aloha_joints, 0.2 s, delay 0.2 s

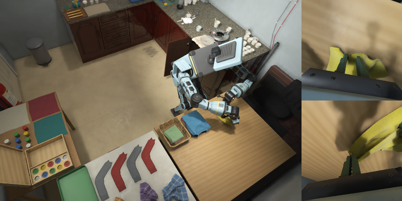R joints 128 17 -88 63 98 -77 -27, 671 -57 855, 13 29 -95, -95 30 -3, 4. L joints 118 15 -87 99 82 -84 91, 486 -18 779, 5 -13 -99, -12 98 -14, 26. Torso joints 276. Base. Camera 1040 -1101 2361, -49 27 -83, 45 89 3
[2.067, 0.269, -1.517, 1.734, 1.433, -1.472, 1.588, 0.24, 2.237, 0.293, -1.536, 1.103, 1.706, -1.337, -0.467, 0.04, 0.276, 0.000, 0.000, 0.000]

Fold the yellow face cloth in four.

[2.071, 0.262, -1.527, 1.724, 1.438, -1.495, 1.593, 0.16, 2.238, 0.293, -1.535, 1.102, 1.704, -1.335, -0.463, 0.00, 0.276, 0.000, 0.000, 0.000]
